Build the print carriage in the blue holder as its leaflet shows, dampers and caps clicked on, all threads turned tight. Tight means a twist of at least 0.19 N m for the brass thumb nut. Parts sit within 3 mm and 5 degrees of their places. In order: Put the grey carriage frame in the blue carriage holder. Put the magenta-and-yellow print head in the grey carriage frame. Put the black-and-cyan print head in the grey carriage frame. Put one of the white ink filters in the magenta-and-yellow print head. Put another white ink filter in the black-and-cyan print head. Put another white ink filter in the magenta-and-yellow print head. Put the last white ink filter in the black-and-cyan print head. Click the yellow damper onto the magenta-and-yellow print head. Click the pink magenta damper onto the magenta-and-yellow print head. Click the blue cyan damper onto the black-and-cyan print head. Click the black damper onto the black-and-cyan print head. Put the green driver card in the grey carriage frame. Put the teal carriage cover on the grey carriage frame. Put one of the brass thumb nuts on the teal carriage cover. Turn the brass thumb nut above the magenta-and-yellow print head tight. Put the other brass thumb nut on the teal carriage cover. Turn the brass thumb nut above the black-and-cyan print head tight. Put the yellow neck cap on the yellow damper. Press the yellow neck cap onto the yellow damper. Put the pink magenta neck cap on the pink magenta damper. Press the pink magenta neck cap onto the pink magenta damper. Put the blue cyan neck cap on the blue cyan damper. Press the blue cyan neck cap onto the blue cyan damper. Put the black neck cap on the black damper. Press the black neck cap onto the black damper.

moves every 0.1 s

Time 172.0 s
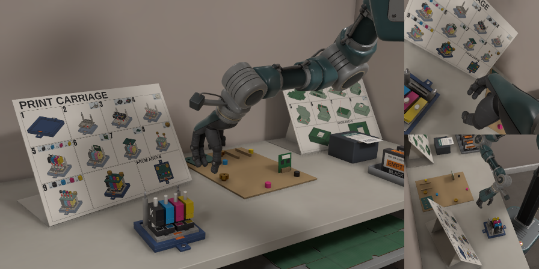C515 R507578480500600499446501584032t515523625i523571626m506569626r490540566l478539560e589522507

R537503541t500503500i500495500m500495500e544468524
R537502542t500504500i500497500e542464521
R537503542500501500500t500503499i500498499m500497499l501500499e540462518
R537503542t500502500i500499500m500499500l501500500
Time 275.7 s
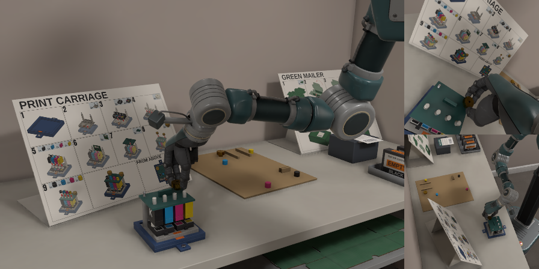C515 R489584466499600500456500590012t511533623i525562625m506558624r490543556l478542551e579545472

R500500498500509499500
Rt518527488i495481493
hold
hold
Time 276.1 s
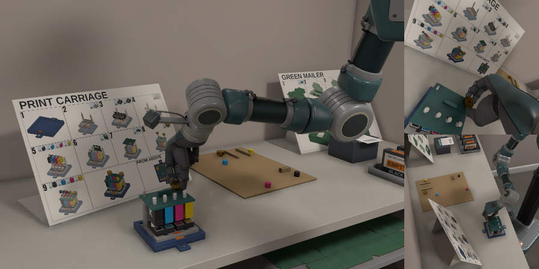C515 R489584466500600500460500592012t511533623i524563626m506558624r490543556l478542551e577545470

Rt510514496i498490497m500496499
Rt499500500i501499500m500501501
Rt496498500i501500500m500506502
Rt497498500i501500499m500506501
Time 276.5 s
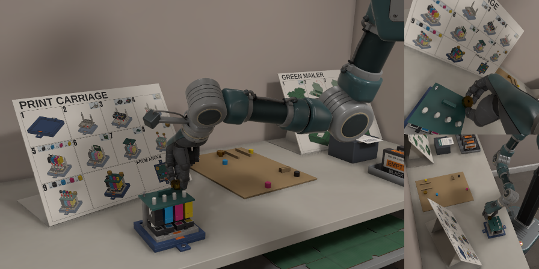C515 R489584466500600500461500592015t511532623i524565626m506558624r490543556l478542551e577545470

Rt500498500i501501499m500504500
Rt501498500i501502499m500503500
Rt503492500i500507500m500509501r500498504l500499503
Rt504492501i499505500m500510501r500499504
